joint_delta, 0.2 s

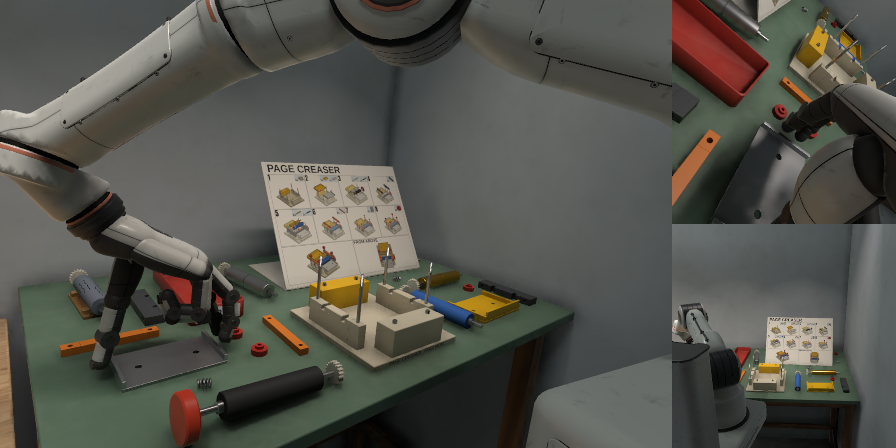R joints -46 68 50 -63 106 97, 601 390 34, -5 -2 -100, 21 -98 1, 136, tips 21 -16 175, 34 148 177, 9 149 178, -14 57 94, -30 55 85. Torso joints 569. Base. Camera 14 437 335, 87 -45 -20, -44 -89 8

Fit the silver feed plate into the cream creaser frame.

R500506496501498501500t500500500r500500500l500500499 B500500500
